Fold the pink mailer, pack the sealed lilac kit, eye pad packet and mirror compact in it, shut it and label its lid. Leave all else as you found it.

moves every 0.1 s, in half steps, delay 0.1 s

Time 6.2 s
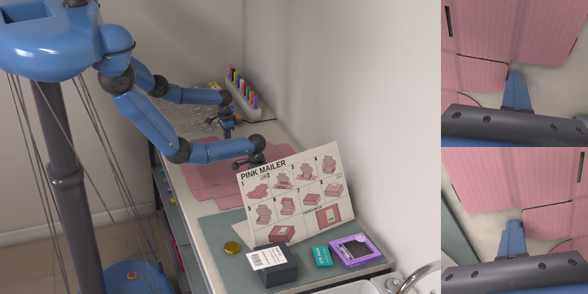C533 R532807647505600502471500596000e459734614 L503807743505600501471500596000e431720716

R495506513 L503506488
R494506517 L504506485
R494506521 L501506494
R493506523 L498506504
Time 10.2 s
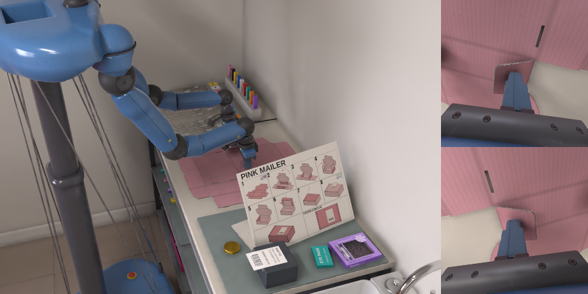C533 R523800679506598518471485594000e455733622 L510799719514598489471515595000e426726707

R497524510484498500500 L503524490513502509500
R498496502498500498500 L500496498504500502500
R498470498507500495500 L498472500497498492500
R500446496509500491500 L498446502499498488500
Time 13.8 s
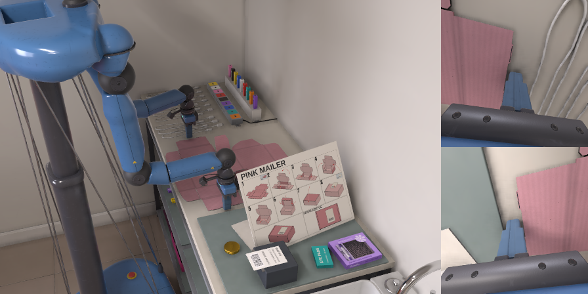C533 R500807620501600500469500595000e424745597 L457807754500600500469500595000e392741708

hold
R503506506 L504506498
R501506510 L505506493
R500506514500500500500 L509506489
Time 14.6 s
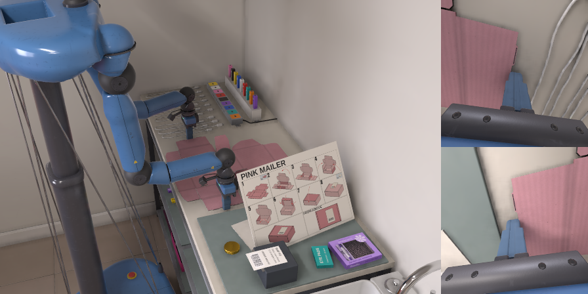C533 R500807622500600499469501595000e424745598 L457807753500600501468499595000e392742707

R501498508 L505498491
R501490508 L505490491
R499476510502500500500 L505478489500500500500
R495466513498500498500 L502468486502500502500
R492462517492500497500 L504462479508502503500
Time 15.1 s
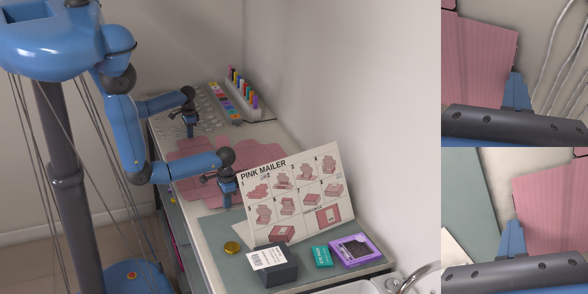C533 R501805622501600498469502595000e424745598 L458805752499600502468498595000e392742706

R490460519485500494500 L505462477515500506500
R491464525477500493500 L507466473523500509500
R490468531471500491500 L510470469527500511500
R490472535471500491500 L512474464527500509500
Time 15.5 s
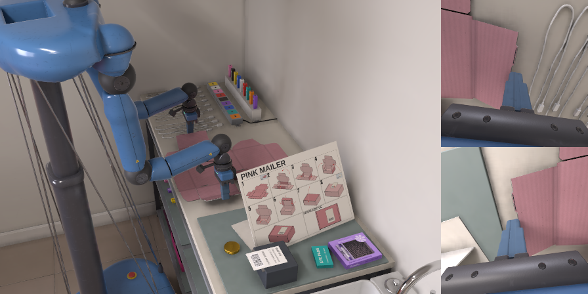C533 R499796625505599484470517594000e425745599 L459796749495599516469483594000e391742703

R488478538473498491500 L514480462527502509500
R488484538475498491500 L512486464525502509500
R492490531481500494500 L511492471519500508500
R497492510500500500500 L505492489500500500500
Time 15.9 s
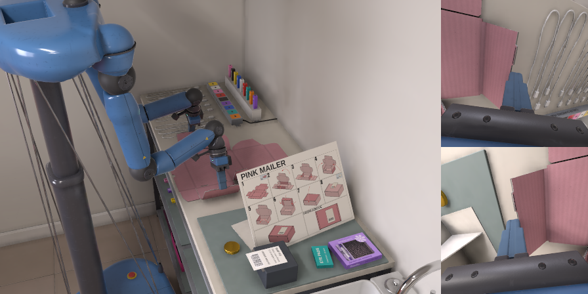C533 R497790632513591461472541587000e428744604 L461790742487591539471459587000e392743699

R499490492517500506500 L495490505481502494500
R478492484523500507500 L472492499477500493500
R448496482523500507500 L448496482477500493500
R419498477527500509500 L422498467473500491500
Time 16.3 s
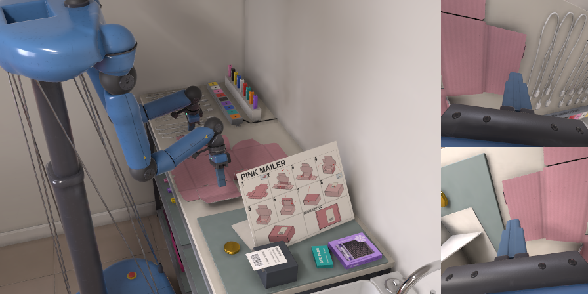C533 R495788632511594468471534589000e426745602 L459788741489594532471466589000e389743699

R400502475531500510500 L407502459471500489500
R405518481531500510500 L412518456469500490500
R421536493529500511500 L433534458471500489500
R455546507521500508500 L468546468479500494500
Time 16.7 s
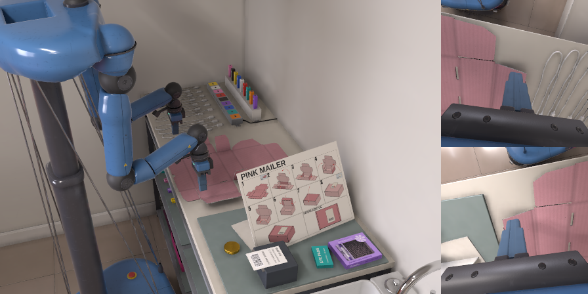C533 R475790627504599489469511594000e408744589 L440790733497599510469489595000e372745693

R486546516511500505500 L499546478490500497500
R499530512 L509530491
L504510500498500500500
L500500500
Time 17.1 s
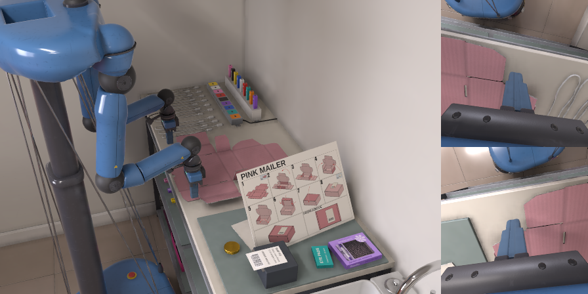C533 R469798629500600500469500595000e402743585 L437798728500600500469500595000e366745690

hold
hold
R500500500
R502502502 L502500502
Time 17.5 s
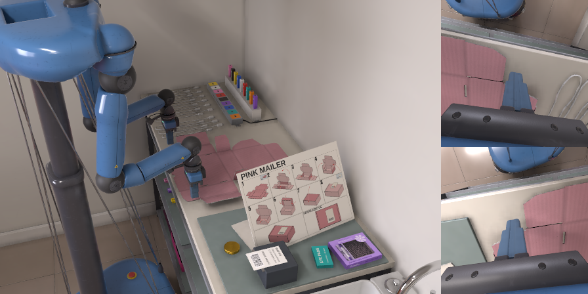C533 R469798629500600500469500595000e403743585 L437798728500600500469500595000e367745690

L502502504
hold
hold
hold
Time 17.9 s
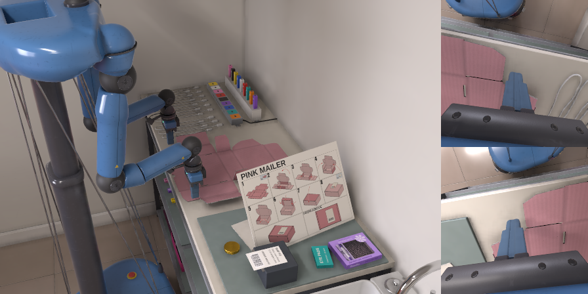C533 R469799629500600500469500595000e403743585 L437799728500600500469500595000e367745690

R496526504 L501524494
R497552508 L505550487
R499548508 L503548492
R500530504 L502530498
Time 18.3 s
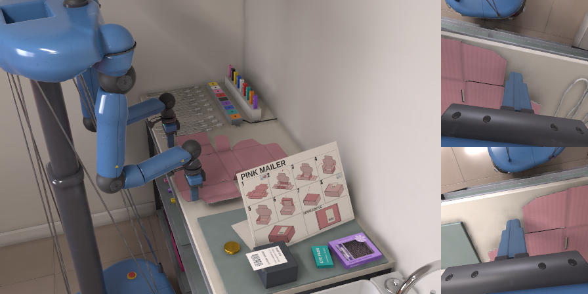C533 R469804630500600500469500595000e403743585 L437804727500600500469500595000e367745690

R500514502 L502514498
hold
R496508504 L501506494
R497508506 L503506492
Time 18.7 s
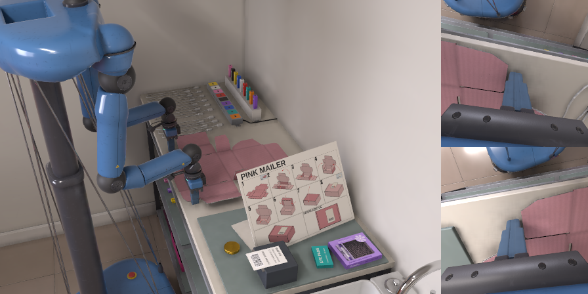C533 R469807631500600500469500595000e404743585 L438807727500600500469500595000e367745690

R493506513 L505506487
R494506515 L504506485
R495506513 L503506490
hold
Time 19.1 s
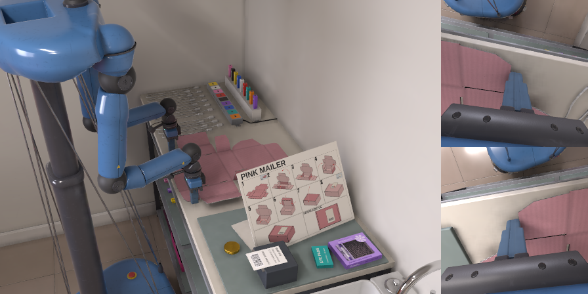C533 R468807632500600499469501595000e404743585 L438807725500600501469499595000e366745690

hold
R497500510504500502500 L501498494
R497492510 L501490492498500500500
R497476510502500500500 L503476492500500500500
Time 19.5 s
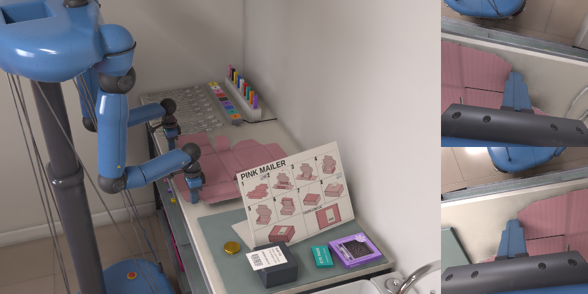C533 R468807632500600498469502595000e404743585 L438807725500600501469499595000e366745690

R495462513500500498500 L503466488502500500500
R494458517492500497500 L504460481508500503500
R492458521483500496500 L505458477515500506500
R493462527479500492500 L507462475521500508500
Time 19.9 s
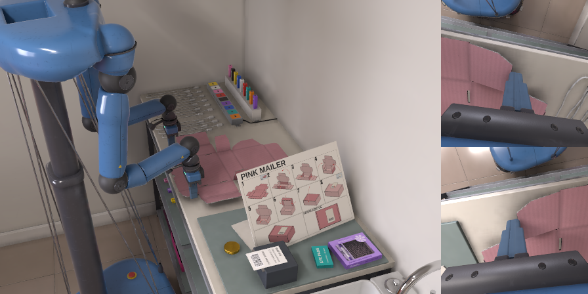C533 R468801633502600494469506595000e406743585 L439800724498600506469493595000e366745691

R495470525479500492500 L507470477521500508500
R502488500500500500500 L500488502500500500500
R511508475525500509500 L491510527475500491500
R512530464540500513500 L486532536460500487500
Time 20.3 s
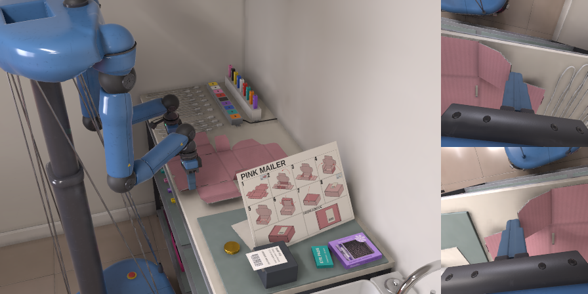C533 R467795636506598483469518593000e411744587 L439794721494598517470482594000e366745691

R508544469544500515500 L487546530456500485500
R502546486540500511500 L495546513462500486500
R498542504531500508500 L504540496471500489500
R496524519523500505500 L506524483479500492500
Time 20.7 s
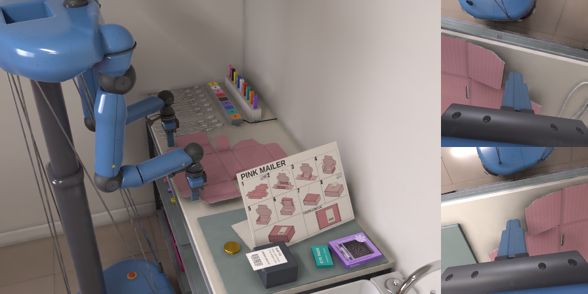C533 R469803630495599513469486594000e400742587 L437803727504599487469514594000e368745691

R493504523517500506500 L507504477483500494500
R490486521517500506500 L507486477483500496500
R492474521517500504500 L508474479483500496500
R491470525517500506500 L507470473481500494500
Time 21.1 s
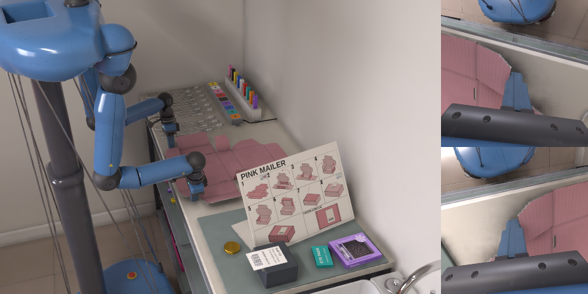C533 R468805634491595528470470591000e399742588 L439804723509596472470529591000e370745691

R489474529517500506500 L508474469483500494500
R490476533513500505500 L512476466487500495500
R489474540 L514474462494500499500
R484480550492500497500 L516480450508500503500
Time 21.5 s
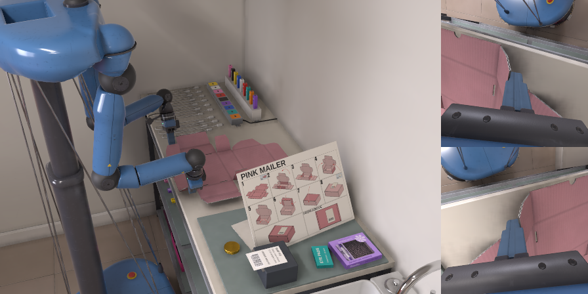C533 R466798640488591539472459587000e398742588 L441798717513591461472541587000e370745691

R479490561477500493500 L521490437523500507500
R477504565471500491500 L520506433529500511500
R479520561471500489500 L521520439529500511500
R484534550471500489500 L517534454529500509500
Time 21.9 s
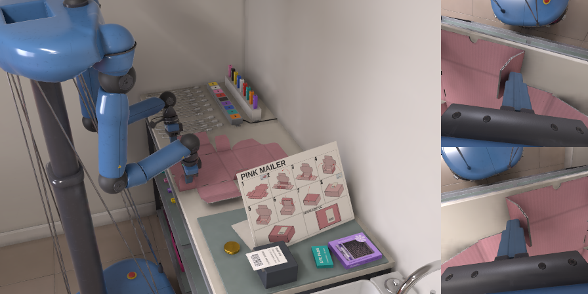C533 R461796653492596525470473592000e407743585 L445796704508596475470526592000e366745691

R488542538473500491500 L512542466527500509500
R494536521479500494500 L508538481521500508500
R497524508487500495500 L505524491513500505500
R498498502498500498500 L500498496502500500500
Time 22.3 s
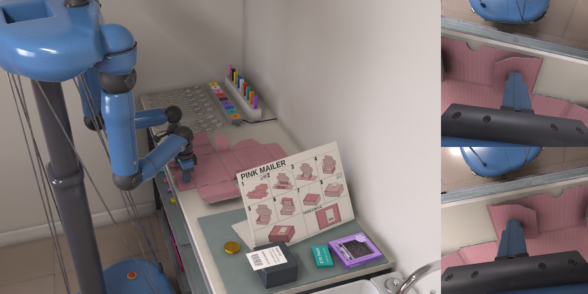C533 R459805661499600505469495595000e416745591 L448804696501600496469505595000e367745693

R500472498504500502500 L498472498496500496500
R502448496504500504500 L498448502496500498500
R502434496502500502500 L498434504
R502438496503500494500 L501438506501500494500
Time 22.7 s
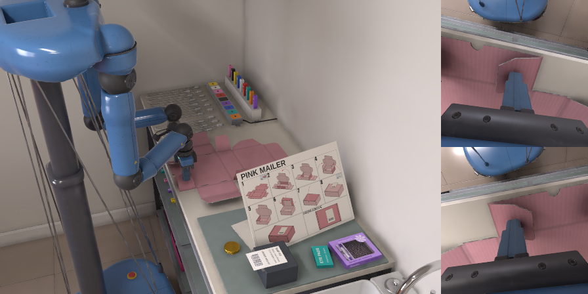C533 R459799661499600505469495595000e416745591 L447799696502600496469504595000e367745693

R502448496502500486500 L501448506507500487500
R501456494502500484500 L498454504506500485500
R502462496502500486500 L496462502507500487500
R500478498 L498478502
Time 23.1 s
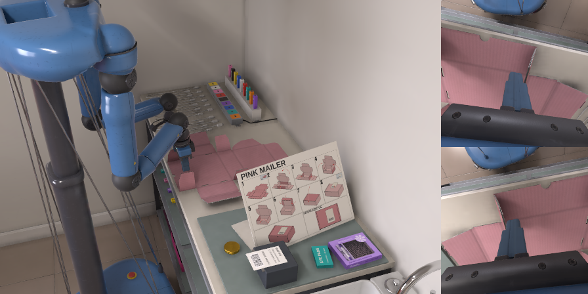C533 R459787660507600507469496595000e415745589 L448787697509600499469504595000e364745693

R500492500
R502500500 L502500502
hold
hold
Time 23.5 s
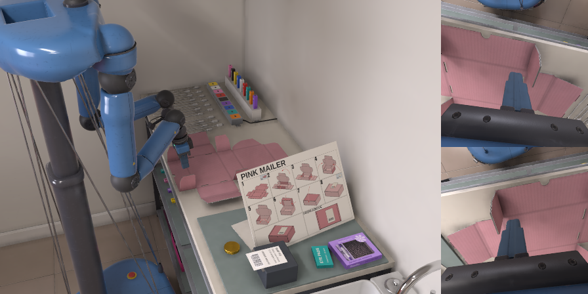C533 R459784660510599507469496595000e414744588 L447784698512599501469503595000e363744693

hold
hold
hold
hold
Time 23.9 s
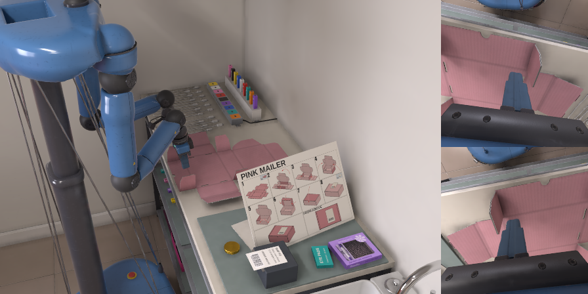C533 R459784660510599507469496595000e414744588 L447784698512599501469503595000e363744693

R500500500
hold
hold
R524500497504500500500 L518500518496500498500
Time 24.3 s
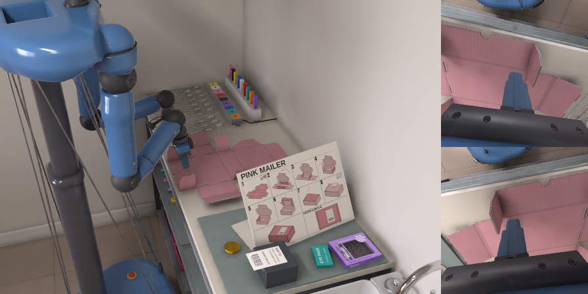C533 R459784660510599507469496595000e414744588 L447784698512599501469503595000e363744693

R554500494508500503500 L541502537492500497500
R582502492513500505500 L561502555487500495500
R600502492517502504500 L572504568485500494500
R608502491517502504500 L579502575483500494500
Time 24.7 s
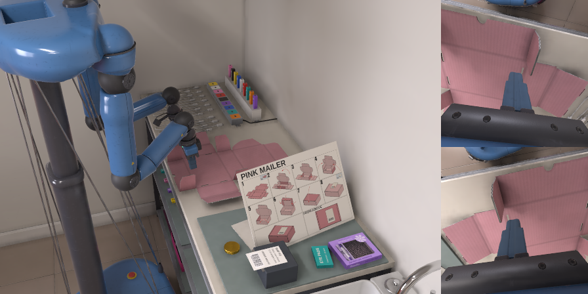C533 R470784658508599513469490594000e415745591 L455784705514599494469510595000e371745693

R607502489517500504500 L579502575483500494500
R607502489517500504500 L577502573483498494500
R607500489517500504500 L575500572485498494500
R606500490517500504500 L577500571485500494500
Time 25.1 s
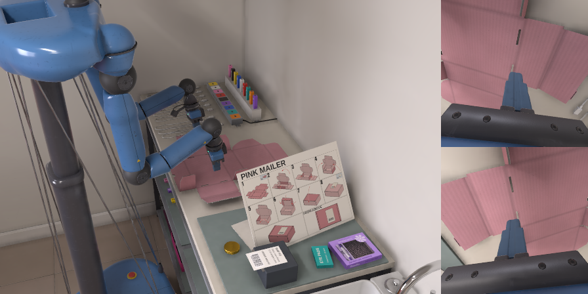C533 R494785656504596526470476592000e425745599 L473785721518596481470524592000e390743701

R602504490517500504500 L577504569485500494500
R581522503517500504500 L564522547485500494500
R552542516514502502500 L548542518485498494500
R519548522510502501500 L529548493489498493500
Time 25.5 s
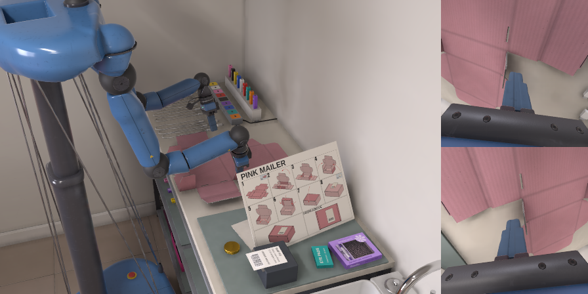C533 R515787655500592539471463588000e440742604 L489787735522593469471536589000e407736713

R495540527 L513540474
R479518547493500495500 L512520450510500501500
R474500566479500490500 L520500431523500505500
R476504569471500489500 L522504429529500509500
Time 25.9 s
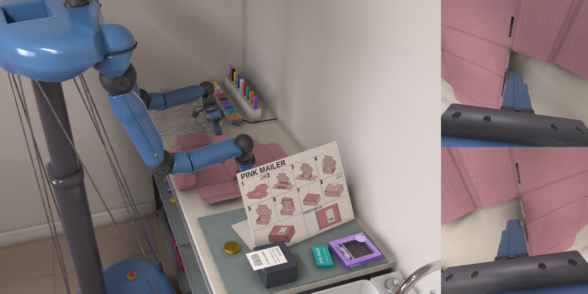C533 R516795662501591541471461588000e443741606 L494796730524591467471539588000e409735712

R479518565467500494500 L521520435532500514500
R484534550468500498500 L518538450530502519500
R490544535468500500500 L514544466526502517500
R494542521474498501500 L508540481520500514500
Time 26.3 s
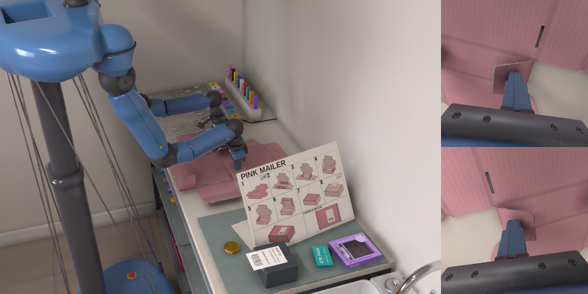C533 R512799676506598518470485594000e445738616 L499800716514598490469514594000e413735703

R497530510484498500500 L503532490511500511500
R500516504 L504516496505500505500
R507510505498500500500 L508512499
R519510508 L519512504
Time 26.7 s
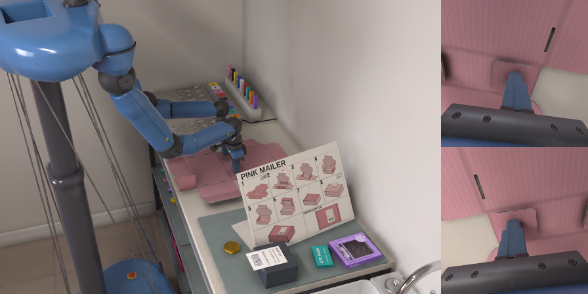C533 R511805679506600504469498595000e450735624 L500805714507600501469502595000e419731701

R532510512 L533512508498500500500
R538510516 L540512511
R538510516 L538512512
R534510514 L533512508
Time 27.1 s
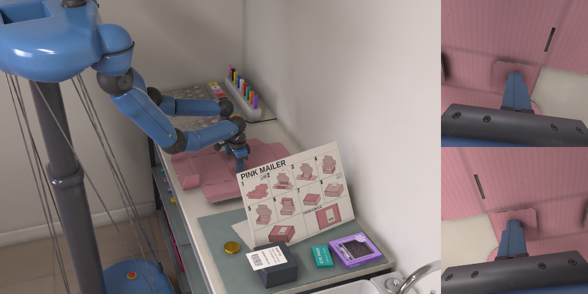C533 R516805680505600503469499595000e455731627 L505805715506600501469501595000e426726702

R529508511 L529512507
R519508508 L521512504
R511506505 L510508501
R504490504508500497500 L504492500497500494500
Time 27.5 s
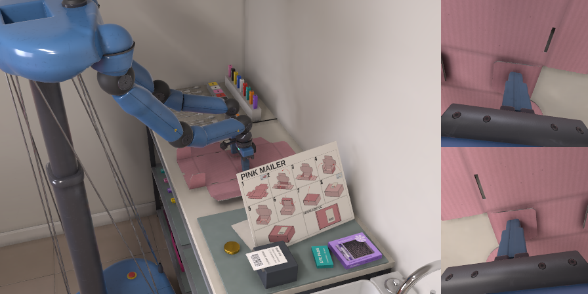C533 R521805682505600503469499595000e460727631 L510805717505600500469501595000e434720704

R502468500511502495500 L500472502495500489500
R500444496509502491500 L498446504498498486500
R493430493507500487500 L490430501502498486500
R468442484503500494500 L463442492501500494500
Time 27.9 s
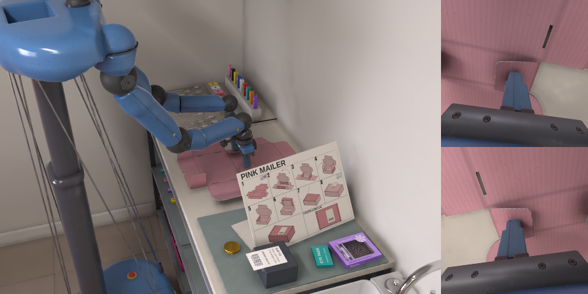C533 R522799682509599508470495595000e456732626 L511799717511599499469505595000e426727703

R439462475498500504500 L436462483498500504500
R414472468497500508500 L413470476497500508500
R397472462497500508500 L394472470497502508500
R386478459 L383478465
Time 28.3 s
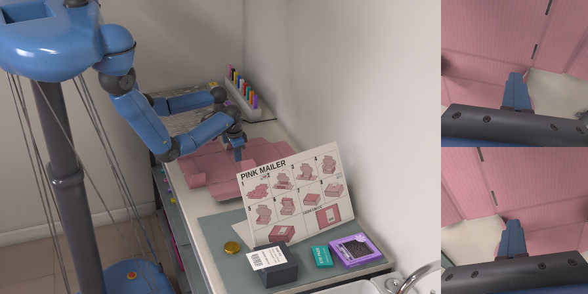C533 R510789677509599508470495595000e445738619 L498789714512599499468505595000e413735701

R384484457500500500500 L381484462500500500500
R382490459500500498500 L382488459502500498500
R387492463500500496500 L389490461502500498500
R410494468 L408494469502500498500
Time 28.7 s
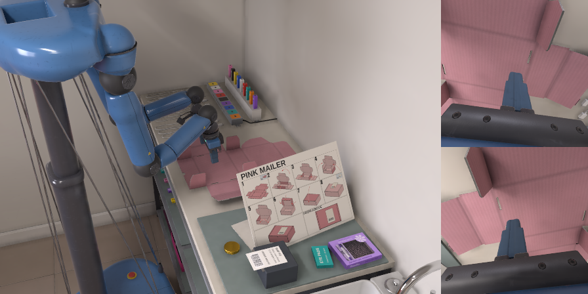C533 R485785669509599508470495595000e428744606 L473785706512599499469504595000e389743696

R437496477500500498500 L435498479
R469500490 L467500490
R492502497
hold
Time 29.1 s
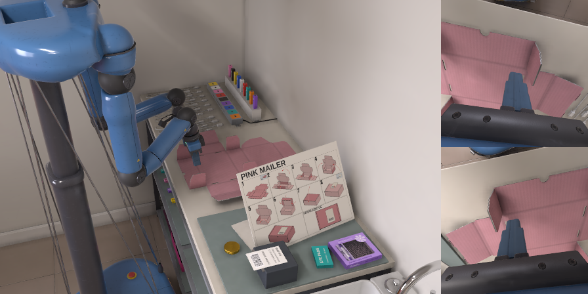C533 R471784664512599507470496595000e419745596 L458784702513599501469504595000e374745693

R500500500
R498498498500500500540 L498498498502502500530
R497498492502500496540 L497500494505510495500
R496498482501500490540 L497504492509520493500
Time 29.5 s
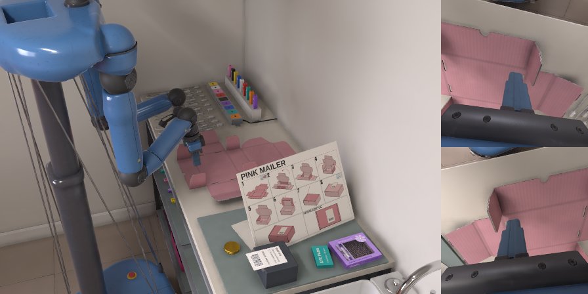C533 R471784664511599507470496595000e419745596 L459784702513599501470503595000e374745693

R497494476502500486540 L496506486517536490500
R497494472502500482531 L498506480524550485500
R497494472504500481500 L497508478526558485500
R497494474504500483500 L497508478529560487500
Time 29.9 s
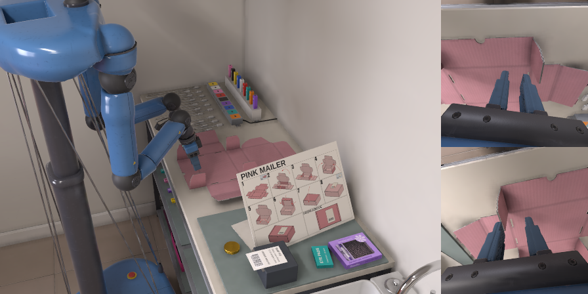C533 R470783659521597508469498595044e414745589 L458785699522597508495492600029e367745693

R497496478503500488500 L498508480531560488500
R498502484503500488500 L498506480531560488500
R505520495504500481500 L497506478531558490500
R513544505507500473500 L497508476533558492500
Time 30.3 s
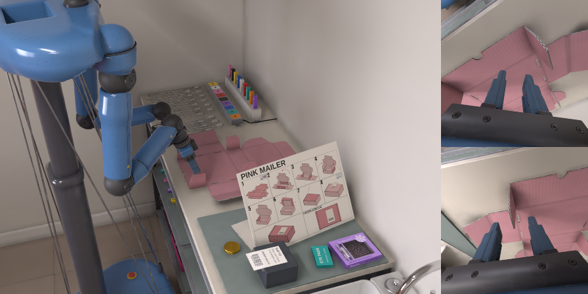C533 R469782654532594511469499595046e410743581 L457787694537591517538469587030e357744695

R519560508512502462500 L497508476535558492500
R519564508515500458500 L497506478533556492500
R515556508514498464500 L498504480529550493500
R511544507511500473500 L498504484526542495500
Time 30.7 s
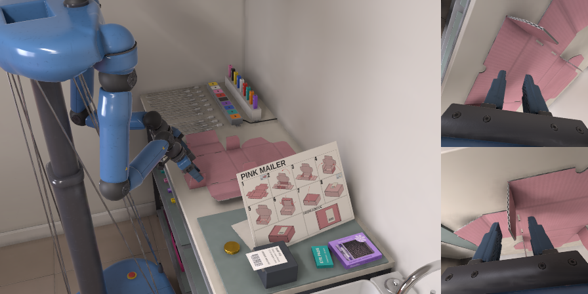C533 R473794655555582517470500595046e408741572 L457789689551584520567447552030e350742700

R506524503506500485500 L499504488518530496500
R500508502 L499504492512520499500
hold
R500500500 L500500498
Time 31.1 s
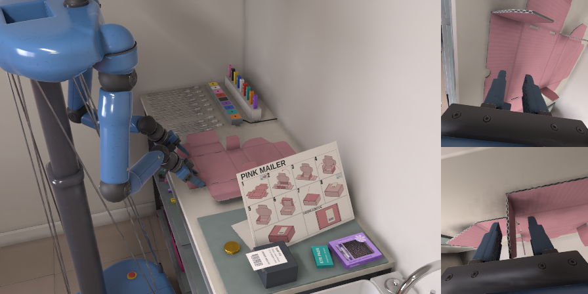C533 R475800656565573521469500595046e410741570 L456789686558579519575439525030e347741702

L500500498500500498500
hold
hold
R500500500500500498460
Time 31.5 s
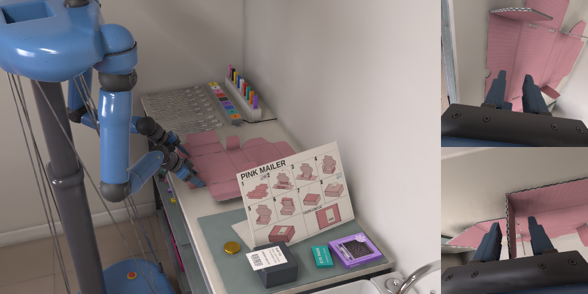C533 R475800656565573521469500595046e410741571 L456789686559578519575438524030e347741703

R500500500500500498460
R500500500500500500460
hold
R500498500500500500461
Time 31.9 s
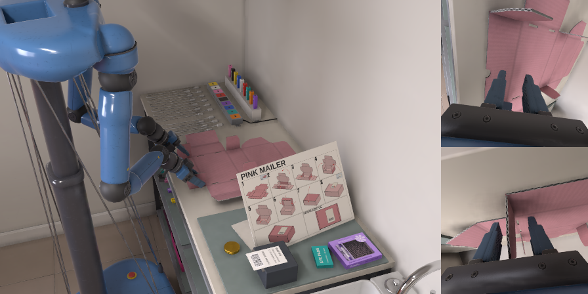C533 R475800656565573521469500595039e410741570 L456789686559579519575438524030e347741703

hold
hold
hold
R500500500498500502500
